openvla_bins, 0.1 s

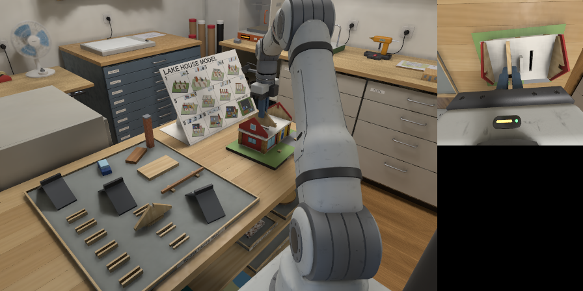R 158 -115 1061, 0 86 52, 63 -40 66, 7. Base. Camera 585, 1 -85 -52

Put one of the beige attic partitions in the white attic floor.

128 129 129 128 128 128 1 128 128 128
